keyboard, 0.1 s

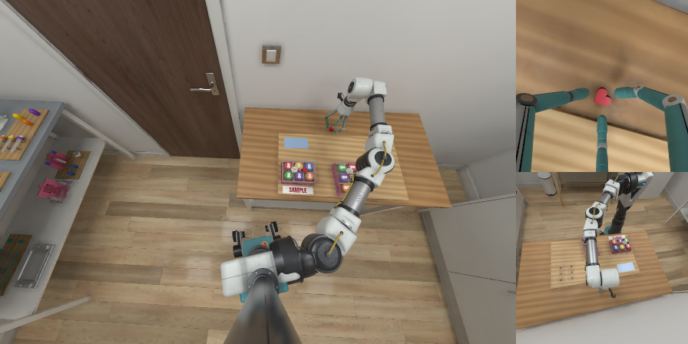R 445 871 620, 0 100 0, 97 0 -26, 42, tips 0 -28 200, 24 14 200, -24 14 199. Base. Camera 899, 0 93 36, 100 1 0

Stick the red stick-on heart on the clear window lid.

> f3
